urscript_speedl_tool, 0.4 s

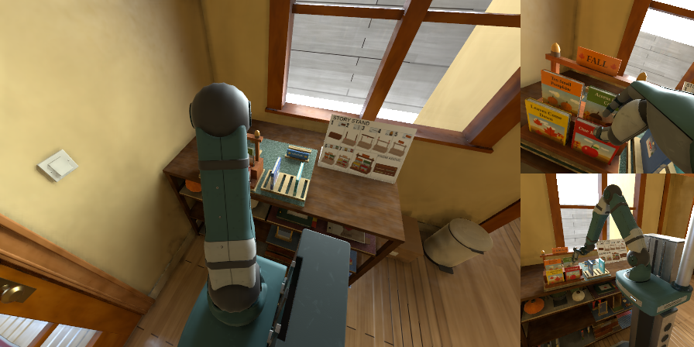R -117 621 673, -36 87 35, 39 -20 90, 13, tips 15 27 124, 15 66 126, 7 44 74. Base. Head -70 47. Camera 843, 0 73 68, 100 0 0

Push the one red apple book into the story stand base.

speedl(in_tool([0.062, -0.083, -0.133, 0.04, 0.02, -0.08]), a=5)
rq_move(221)
set_thumb([0.000, 0.000, 0.000])
set_index([0.000, 0.000, 0.000])
set_middle([0.000, 0.000, 0.000])
set_base([0.000, 0.000, 0.000])
set_head([0.00, 0.00])
